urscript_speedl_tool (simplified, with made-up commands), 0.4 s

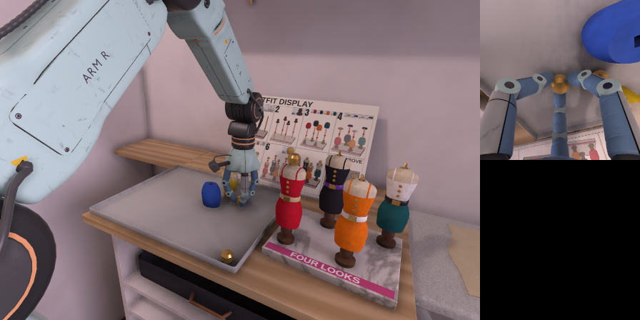R 13 361 653, 0 100 -1, -15 1 99, 20, tips 0 -18 146, 16 9 147, -15 8 146. Base. Camera 385, 1 36 93, 100 -3 0

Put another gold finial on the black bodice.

speedl(in_tool([-0.060, -0.044, -0.149, 0.00, -0.01, -0.52]), a=5)
rq_move(246)
set_thumb([0.000, 0.000, 0.000])
set_index([0.000, 0.000, 0.000])
set_middle([0.000, 0.000, 0.000])
set_base([0.000, 0.000, 0.000])
